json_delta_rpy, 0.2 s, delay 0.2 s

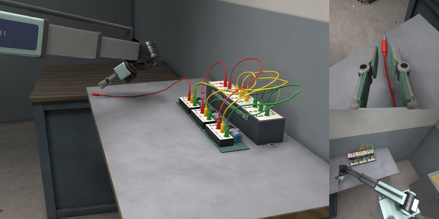R 496 613 54, -69 45 -57, 54 84 0, 19. Base. Camera 343 -805 478, 25 90 -35, 96 -27 0

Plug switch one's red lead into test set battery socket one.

{}
